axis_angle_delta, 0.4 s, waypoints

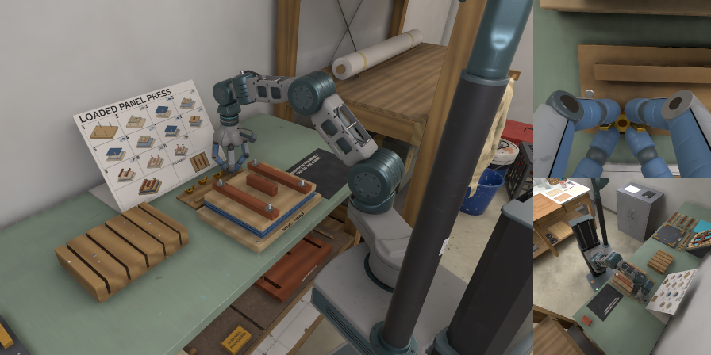R 673 107 26, 0 0 -100, 45 90 0, 14, tips 0 -16 158, 17 0 158, 0 17 158, -17 0 157. Base. Camera -270 623 666, 69 -49 -54, -56 -82 2

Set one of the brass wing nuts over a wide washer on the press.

position: -0.1 0.1 2.5; rotation: -0.95 -0.31 0.02 0.6; gripper: 0.1; thumb: 0.0 0.6 -0.2; index: -0.8 0.0 -0.3; middle: 0.0 -0.9 -0.4; ring: 0.6 0.0 -0.3
base: 0.1 0.0 0.0
